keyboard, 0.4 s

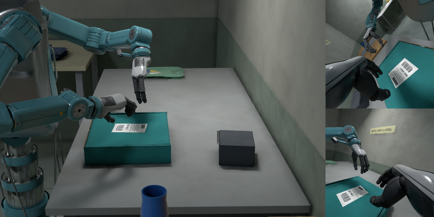R -139 519 1329, 13 74 66, 88 -40 27, 38, tips 15 20 124, 22 74 125, 4 74 125. L -76 518 1502, 14 99 -6, 4 6 100, 47, tips 15 -16 124, 21 -78 125, 4 -78 125. Base. Camera 681, 0 35 94, 100 1 0

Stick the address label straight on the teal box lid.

R> d9 r15 s18 i1 z15 thumb 0 -6 0 index 0 6 0 middle 0 6 0 L> a1 r16 w22 z12 thumb 0 4 0 index 0 -5 0 middle 0 -5 0
